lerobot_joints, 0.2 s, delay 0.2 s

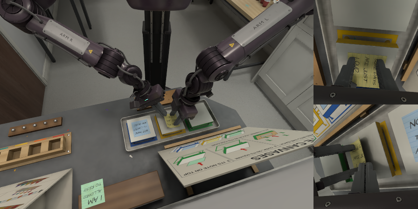R joints 60 41 -96 105 -28 -19 138, 441 20 866, 26 58 -77, 0 -80 -60, 0. L joints 87 31 -120 98 -44 -4 80, 457 66 852, 6 -25 -97, 97 26 0, 36. Torso joints 795. Base. Camera 772 -25 1415, -56 3 -83, 2 100 2
{"right_j1.pos": 59.6, "right_j2.pos": 40.7, "right_j3.pos": -95.9, "right_j4.pos": 105.2, "right_j5.pos": -27.8, "right_j6.pos": -18.6, "right_j7.pos": 138.0, "right_grip.pos": 0, "left_j1.pos": 87.3, "left_j2.pos": 30.6, "left_j3.pos": -119.7, "left_j4.pos": 97.7, "left_j5.pos": -44.3, "left_j6.pos": -3.6, "left_j7.pos": 79.7, "left_grip.pos": 33, "t1.pos": 795.5, "forward.pos": 0.0, "left.pos": 0.0, "turn_left.pos": 0.0}

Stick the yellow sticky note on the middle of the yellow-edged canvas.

{"right_j1.pos": 59.6, "right_j2.pos": 40.8, "right_j3.pos": -95.9, "right_j4.pos": 105.2, "right_j5.pos": -27.9, "right_j6.pos": -18.6, "right_j7.pos": 138.1, "right_grip.pos": 15, "left_j1.pos": 86.9, "left_j2.pos": 30.3, "left_j3.pos": -119.9, "left_j4.pos": 97.0, "left_j5.pos": -44.1, "left_j6.pos": -3.3, "left_j7.pos": 79.5, "left_grip.pos": 33, "t1.pos": 794.9, "forward.pos": 0.0, "left.pos": 0.0, "turn_left.pos": 0.0}
